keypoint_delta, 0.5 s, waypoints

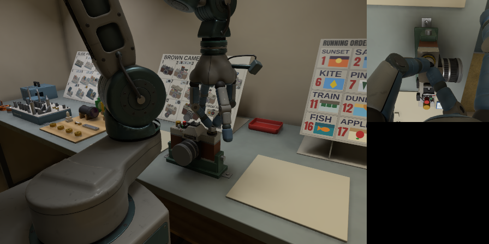R 67 203 551, 0 100 0, -98 0 -21, 0, tips 0 -9 157, 97 0 156, 0 10 158, -97 0 156. Base. Camera 350, -1 35 94, 100 3 0

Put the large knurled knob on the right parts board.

R500493500498500503500500498t500515491i500500500m500479486r500500500 B500500500
